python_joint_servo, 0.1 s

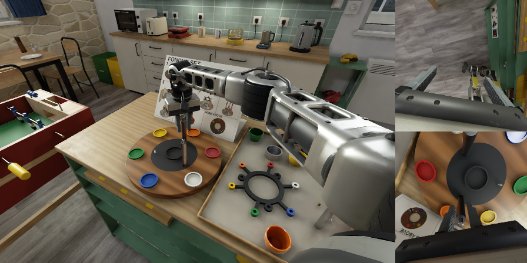R joints 82 30 -85 40 -95 85 -158, 603 -321 101, 0 0 -100, 21 98 0, 27. L joints 117 78 -94 121 -73 106 -135, 330 330 287, 0 0 -100, 0 -100 0, 110. Torso joints 439. Base. Head -34 37. Camera 112 -49 506, 66 -45 -61, -56 -83 0
right.servo_j([1.425, 0.516, -1.478, 0.693, -1.666, 1.482, -2.753])
right.gripper.move(0.027)
left.servo_j([2.042, 1.367, -1.636, 2.110, -1.278, 1.858, -2.358])
left.gripper.move(0.110)
torso.move(0.439)
base.move(0.000, 0.000, 0.000)
head.move(-0.599, 0.651)

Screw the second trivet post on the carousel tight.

right.servo_j([1.425, 0.516, -1.478, 0.692, -1.666, 1.483, -2.746])
right.gripper.move(0.000)
